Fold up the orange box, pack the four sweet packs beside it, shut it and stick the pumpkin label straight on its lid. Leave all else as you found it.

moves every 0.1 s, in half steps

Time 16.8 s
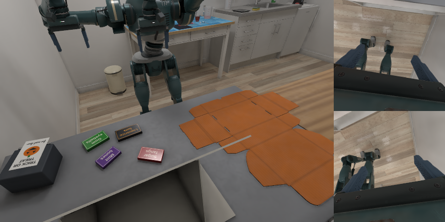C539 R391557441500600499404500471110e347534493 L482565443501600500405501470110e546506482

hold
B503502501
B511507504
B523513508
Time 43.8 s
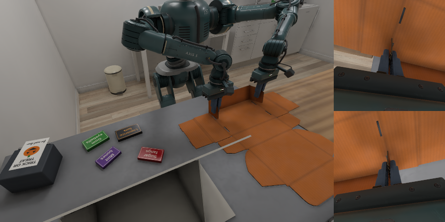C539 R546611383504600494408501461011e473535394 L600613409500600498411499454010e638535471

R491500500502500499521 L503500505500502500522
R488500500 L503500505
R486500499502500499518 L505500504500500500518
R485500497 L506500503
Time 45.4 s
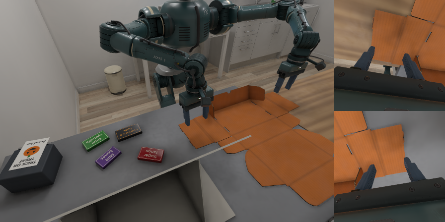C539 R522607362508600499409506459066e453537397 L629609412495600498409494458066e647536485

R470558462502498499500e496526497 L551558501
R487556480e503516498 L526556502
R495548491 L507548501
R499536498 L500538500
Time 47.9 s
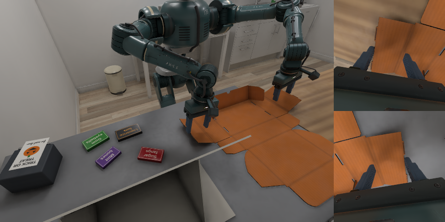C539 R524613360490599495409489459068e465538394 L628614410522597510412524459069e638535472

R522496511488498527500e565482498 L475500489513500474500
R522498511488498527500e564484501 L473500488513500474500
R512492505487500530500e564488504 L484494493513500470500
R510490506487500530500e565492505 L486490496512500473500
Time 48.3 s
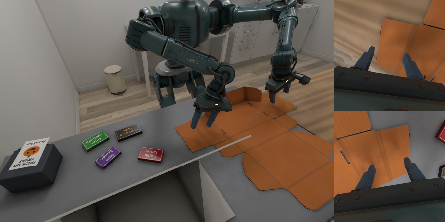C539 R528612362469594486414466461066e478535394 L624614408541589520419546463066e628534461

R513492507485500531500 L495490498506500483500
R512494505486500528500 L503490501
R508492502491500517500 L504494503500500500500
R499490498497500506500
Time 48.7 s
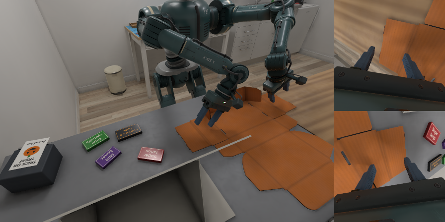C539 R530610363453585478422448465066e490535396 L624612408548585522423553465066e625533459

hold
L499500498
hold
hold
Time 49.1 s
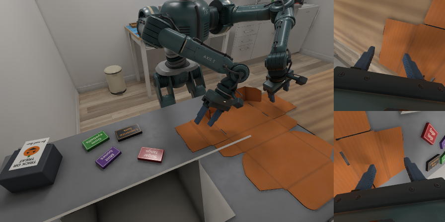C539 R529610363452585478423447465066e490534396 L624612408548585522423553465066e625533459

R484502493510500481500 L506502503492500518500
R471506484517500461500 L513504507482500537500
R463506479521500452500 L518504508478500547500
R467508482522498453500 L515506506476500548500
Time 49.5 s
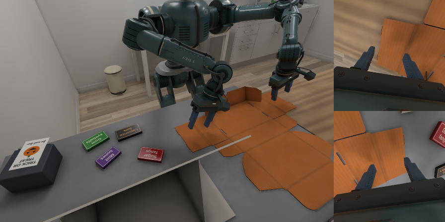C539 R524611360476597488412474460066e474535394 L626613409524596511412527460066e635534468

R467508482522500453500e400518505 L516508505478500547500
R467508482521500456500e410520511 L516508505480500546500e548522567
R470514482517500465500e432524510 L515514506484500536500e534522552
R474526487511500475500e456524508 L515524506489498522500
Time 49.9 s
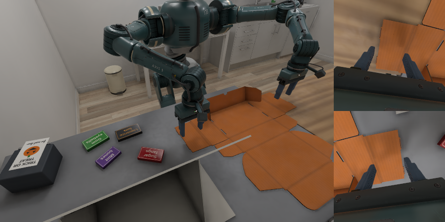C539 R518612357502600501409503458066e456539396 L629614410497600499409497458066e645538482

R486536492e483520503 L507536505
R494538497500500500500e502516499 L503536501
R501532502 L499532498
R503524501 L500524500
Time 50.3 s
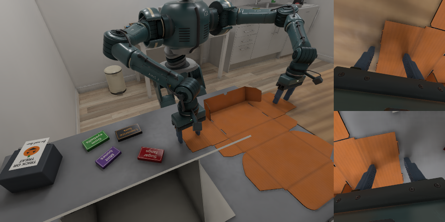C539 R516620356507600503410507458066e454543396 L630622410494600498410493458066e646543483

R509512504 L491510496
R517508509 L482508492
R526508513 L473508488e490496483
R528508514 L470508487
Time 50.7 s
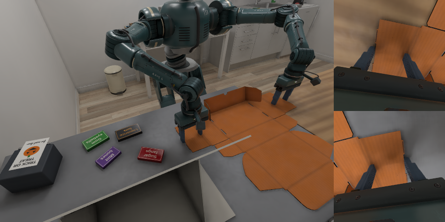C539 R518621357505600502409505458068e457543395 L627622409495600498410495458068e645543480

R519508510 L479508491
R517506509
hold
hold
R514502508 L483500494
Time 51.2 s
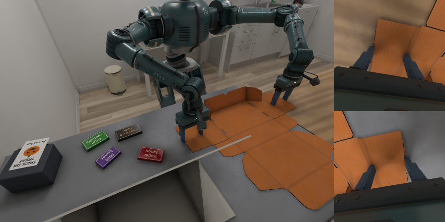C539 R519621357504600501409504458068e458543395 L627623409497600499410496457069e644542479

R513498507 L485494494
R513494507 L485488494
R513490507 L484482493
R514486508 L483476494497502504500
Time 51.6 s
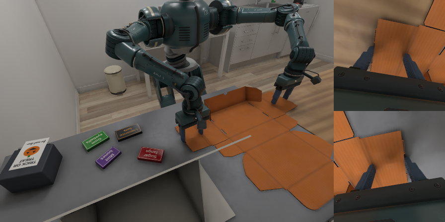C539 R519620357505600501409505458068e457542395 L627620409496600498410496457068e645541480

R514486508 L480476493498502501500
R516482507 L479478491504502491500
R517478509502498499500 L478484489510502481500
R519478510496498509500 L476490490511500475500
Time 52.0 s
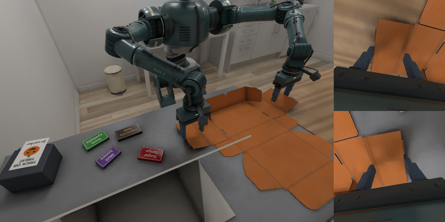C539 R519616357503600501409503458068e457541395 L626616408508600504410509458069e642538476

R522484511492498518500 L476494490513500474500
R522490511489498525500 L477496492513502474500
R522492511487498526500 L476498490513502474500e454486450
R522496511488498527500 L476500490513500474500e450488450
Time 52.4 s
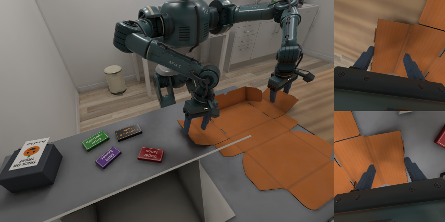C539 R521613358482598491411480459068e466537394 L624614407530594514415533460069e634534467

R522498511488498527500 L474500489513500474500
R524500510488498527500 L474502489513502474500
R525498511487498526500 L475504491512502477500
R527500512487498526500 L483504494507502487500
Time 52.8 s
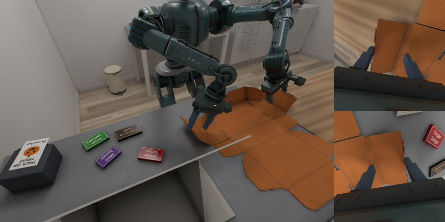C539 R523611359460590481418456463068e479535394 L620612406549584523424554464068e623534457

R525500511489498525500 L492502498
R518500508494498515500
R509500504 L496504500500500504500
hold
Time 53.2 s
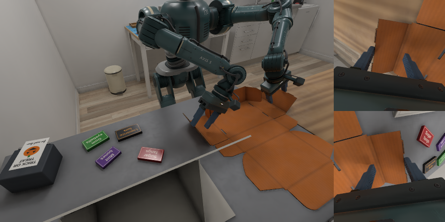C539 R525610360451584477424446465067e488535396 L620611406549584523424554465067e622534456

R503504501
hold
hold
R494504497510500481495 L507504505491500521495
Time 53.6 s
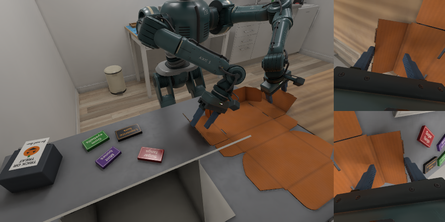C539 R525610360452585477423447464067e487534395 L620611406548585522423553465068e622534456

R482504492520500462490e414492493 L519504510482500537490
R475504489524500452500 L526504513478500547500
R478504489524498452494 L525504511479500548494
R474502487522500453500 L527500512478500547500e567510580
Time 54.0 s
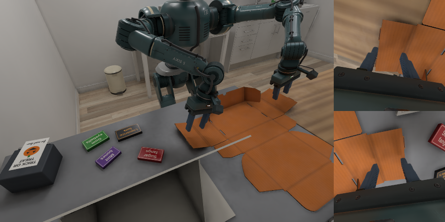C539 R520610358483598492411481458052e468535394 L626612408517598508411519459052e637534470

R473500488520500454496 L527498512478500547495
R474504489520500454500 L525502511478500547500
R479510491522500453500 L524510510480498546500
R484516493523500455500 L518516508479500544500
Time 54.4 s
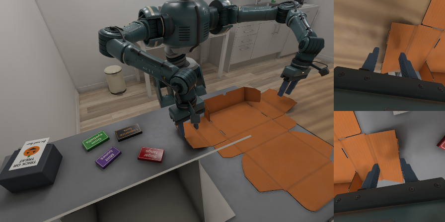C539 R515611355517598508411518458048e451541397 L631613411484598493411482458047e648539486

R487520493521500456500 L513518507479500544500
R493520495520502457500e469536510 L511520503479500541500
R496518497519502460492 L507520501482500537492
R509510504518500463500 L493510495482500537500
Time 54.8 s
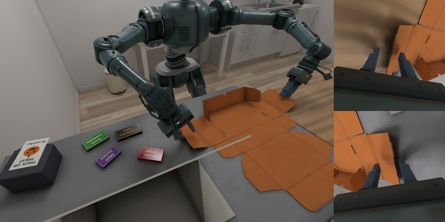C539 R514615355545587521421549463041e444549399 L632617411456588480421452463040e652549495

R522502511517500465484 L479500491484500536484
R527494512516500466500 L474494489483500535500e501526506
R526492513516500466486 L474494489484500534487
R525492511517500468500 L477492488485500531500
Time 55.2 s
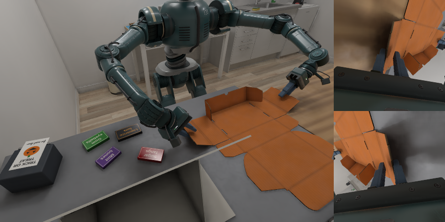C539 R519614357565570530436571470017e443556400 L627616409436571470436429470017e652555497

R522494511514500472489 L477492488486500528489
R513498507508500482500 L487498493492500518500
R502504503503500494491 L497504499497500506491
R497506499 L504506503
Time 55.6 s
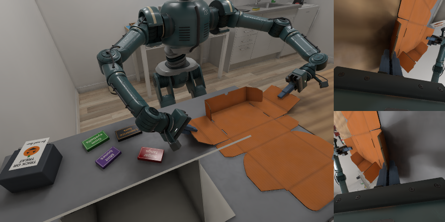C539 R521614358572561533445579474002e443560401 L625616408429562467444421474002e651559497

R496506497 L504506503500500500500
L504506503
hold
R497502499
hold
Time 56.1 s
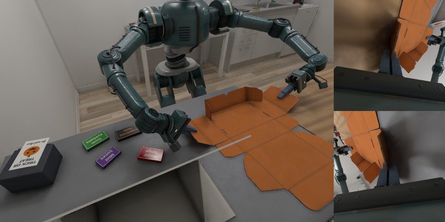C539 R521614358572561534445579474002e444561401 L625616408428561467445421474002e651560497

hold
hold
R503486501490500519500 L497486499508500482500
R509472504482500537500e498442492 L491472496516500464500
R512462505479500544500e504432491 L485462494521502456500
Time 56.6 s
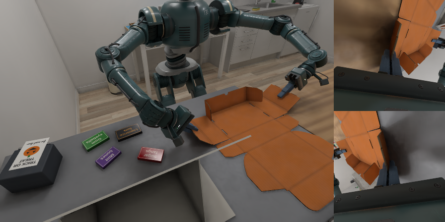C539 R522612358563572529435569470002e443555400 L624614408437572470435430469002e652555497

R513466507479498541500e515440490 L483466494522502458500
R516468507481498540500e524446489 L480468493520502462500e493466479
R520466512482498537500e518468495 L478466494519502464500e483444461
R523468517484498534500e535454490 L474470494518502467500e478436455
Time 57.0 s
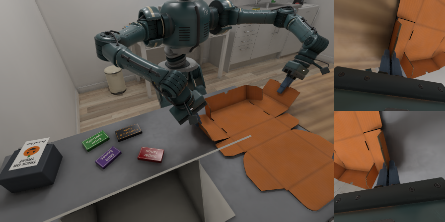C539 R524605360538591517417542462002e447544398 L621607406462591482418458461002e650544491

R526468518484498529500 L467466491518502470500
R527466519485498531500 L464468493516502471500
R528468521484498529500 L465468494516502471500
R524472528487498526500 L462472501514502476500
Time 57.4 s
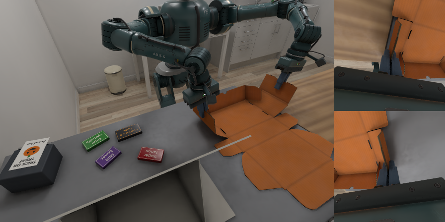C539 R530598364516598507410517459002e457534396 L615600405485599492411483458002e644532481

R522478536490498519500 L456480508513502482500
R522480540491498517500 L454482512512502484500
R521480541491498517500 L454482512509502483500
R519484542491498517500 L452484513510500485500e467470470
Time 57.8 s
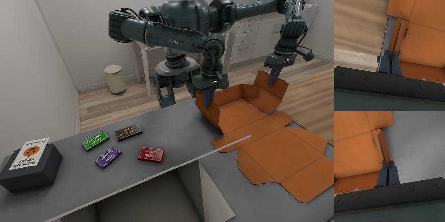C539 R533594370503600502409503458002e464528396 L608596406498600498409497458002e638526475

R519488542491498517500e537470505 L452488513510500485500
R520492544492498514500 L453490515510500485500
R521492546492498514500 L453494515508502486500
R520494544492498514500 L453494515509502488500
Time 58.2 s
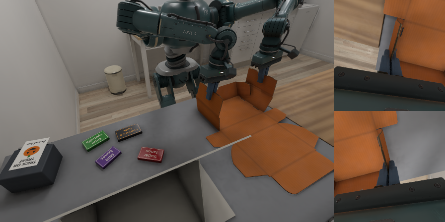C539 R538591381489599495410488459002e472523397 L597593409512599504410513458002e631521469

R514496542492498511500 L457496517508500489500
R495500532497498499500 L478500526503500501500
R471502523503498489500 L502502536497500511500
R461502517506498483500 L513502541496500518500
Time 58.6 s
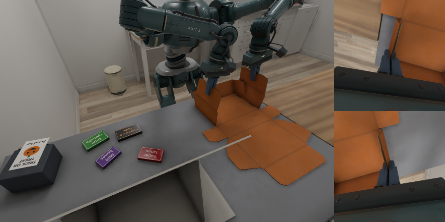C539 R537591388487599494410485459002e471522398 L592593415514599505410515458002e631520469

R459502516506498483500 L514504542495500519500
R459504513508498482500 L515506540495500519500e548508558
R460506511507500480500 L519506538493500520500
R461510503508500477500 L523510533492500523500
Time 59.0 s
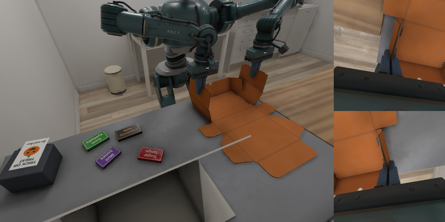C539 R528592391500600500409500458002e455525399 L595594423501600499409500458002e641522481

R461514496511498474500 L527514528491500525500
R464516493511498474500 L530516525489500526500
R467516493509500475500 L526514522491500525500
R480510497505500484500 L517510514495500516500
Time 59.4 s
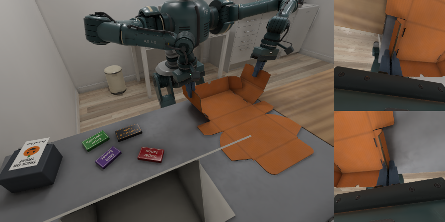C539 R520595390518598508411520459002e438532403 L601597428482598491411480459002e650529497

L506504506
hold
R499500498
R499500498500500500513 L501500502501502502513
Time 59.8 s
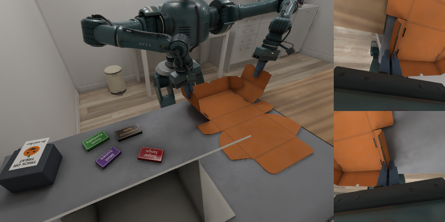C539 R520596390521597509412523459002e437533404 L602597429480597490412478459002e651530498

R493502495503500494500e486500508 L507502501498502508500
R486502492506500485523 L514502501496502514525
R483498489506500485500 L517498502494500515500
R483490489506500485516 L518490504493500513518
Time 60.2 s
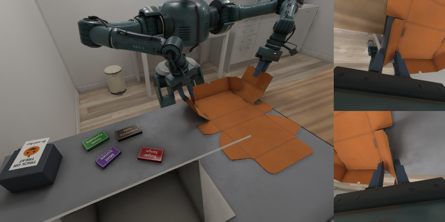C539 R517596388528595513414531460027e432535407 L604598429473595488413470460027e653533503

R482464487 L522462506496500509500
R482440480502500499507 L526440502499500503506
R505450456496500509500 L528450468504500491500e489470472
R533480431494500517500 L530480431509500483503e476466424
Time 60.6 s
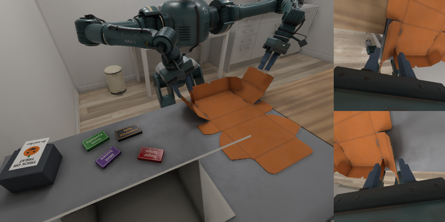C539 R515586383530595513414532460042e431533407 L609588428471595486414468461042e653531505

R554508415491500521500 L529506404511500478500e464474394
R559522417489500522513 L525522401511500478511e456484392
R555540435488500520500 L514540417509500479500e456498403
R548560455491500517519 L503560435506500483517
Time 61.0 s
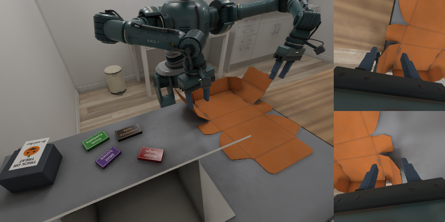C539 R526590367515599507410517459055e452530398 L614592409485599494410484459056e644528484

R538580479492500514500e567516481 L493578454506500485500
R533590493492500511512 L485590469505500488511
R523588501495500507500 L484590484502500492500
R515582503497500504500 L488582491500500496500
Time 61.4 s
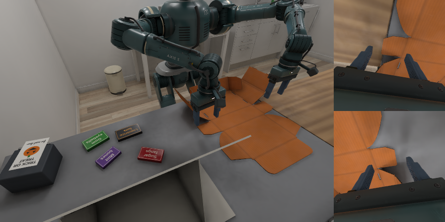C539 R533605364507600503409507458076e465535395 L612607402493600498409493459076e638535472

R508566502 L494568494
R504554503 L498554497499500498500e493522488
R500538500 L500538500e494514490
R501528502 L497526499e495510491
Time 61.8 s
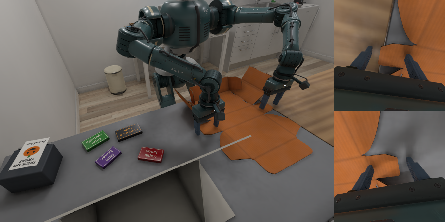C539 R534620364506600503409506458076e467541394 L611621401495600498409494459076e637540469

R509514504 L492514498
R516506507 L484508493
R525506511 L476508490
R527506512 L470506487
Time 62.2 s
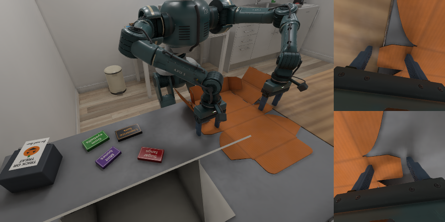C539 R536621365505600501409505458077e470541394 L609623400496600498409496458077e635540467

R526506513 L470506487
R526506513 L473506488
R519506510 L479506491
L483506494
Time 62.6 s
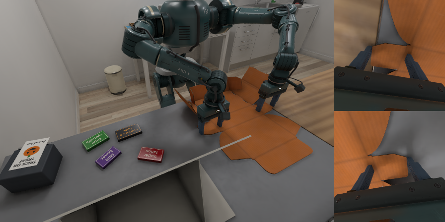C539 R539621366504600501409504459078e472542393 L607623399497600499409497458078e633541465

hold
hold
R514500508 L485500494
R513494507 L486494496
R513488507 L486488496
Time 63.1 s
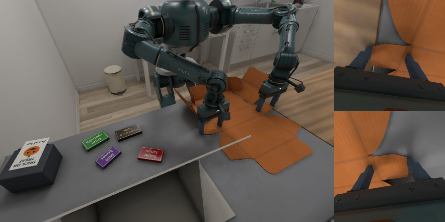C539 R539621366504600501409504459078e472542394 L607622399497600499409497458078e634541465

R513480507 L485482494
R514476508e501484502 L484478495
R515476510501500497500 L483476494499500503500e494482497
R517480509497498506500 L480478493503500494500e480478484
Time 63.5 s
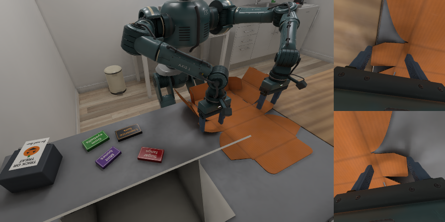C539 R539617366503600501409504459078e472539394 L606619398497600499409497458078e634539466

R519486510493498516500 L479484491507502484500
R519490510489498522500 L477490492509502479500
R522490511490500524500 L477492492511502478500
R522492511490500524500 L475492491511502478500
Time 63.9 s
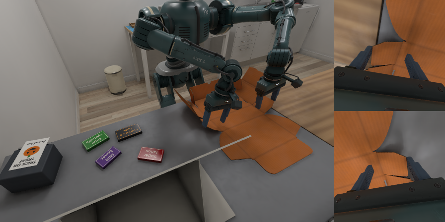C539 R541613367484598493410482460078e482535395 L604615398517598508411518459078e626535459

R522496511489498522500 L475494491511500478500
R523494512493498513500 L474494489507500487500
R523492512499498503500 L472494490
R517494509 L480494493500502504500
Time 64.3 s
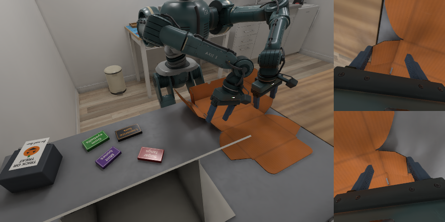C539 R544610369474596487413471461078e491533396 L601612396527595512413530460077e617533453

R507496505 L489498497
R504500503 L493502499
hold
hold
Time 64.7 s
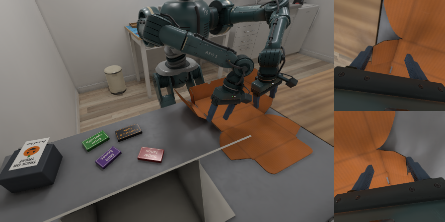C539 R544610369475596488413472460077e491533396 L601612396527596512413529460077e617533454

R486502496515500485488 L509504509496500523489
R469502490527500471478e426510486 L527504515495500541478e569504546
R460502486533502465500e411516488 L537502521495498549500e580514558
R463500486533502465481 L536498519494498547482e570524557
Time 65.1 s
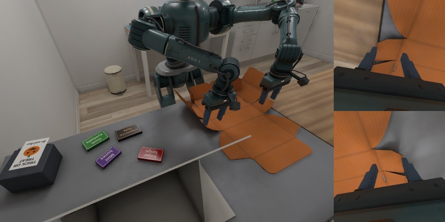C539 R538610367494600506409497458052e479535394 L606612399500600509409504459052e628534461

R465506487532500466500 L536506519494500547500e561536553
R473510488531500465500 L528510514494500547500
R482516492528498464500 L519516510491502546500
R488520495527498462500 L512520505488502543500
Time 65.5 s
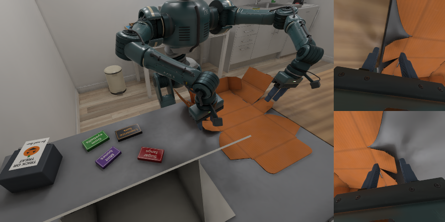C539 R533612365519594527413529459047e466543394 L612614402467594504413471461047e639543472

R494522497525498466500 L509522504488502541500
R496520497523498467493 L505520502489502538492
R509510504520498466500 L493510495488502536500
R522500511517500465487 L478500489485500536482
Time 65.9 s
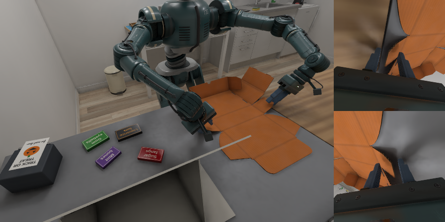C539 R534615365541581541425556465036e461553395 L611617401442582497424445465035e642553476

R529496516516500466500 L471496489484500534500e502530508
R531496515516500466486 L473498488483500532486e500528509
R532498512517500468500 L469498485485500531500
R530500513514500472489e507526505 L472500486487500530489
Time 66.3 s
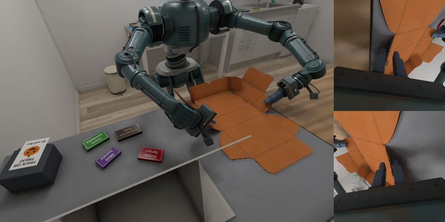C539 R540615367558564550440575472013e461561396 L605617399425565489440425472012e642560478

R517502509508500482500 L483502491492500518500
R504504503503500494491 L497504499497500506491
R497506499 L501504502
R497506499 L501506502
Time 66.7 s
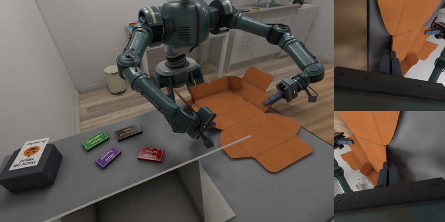C539 R541616368562560551445579474002e462563396 L604618398421560487444421474002e641563478

hold
hold
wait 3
R497502499 L504500503
hold
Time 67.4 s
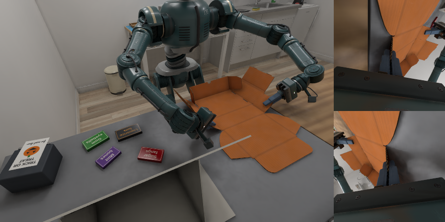C539 R541616368562560551445579474002e462563396 L604618398421560487444421474002e641563478

hold
hold
R498492501483502519500 L498494501503500476500
R502486503467502535500 L494488501505498451500
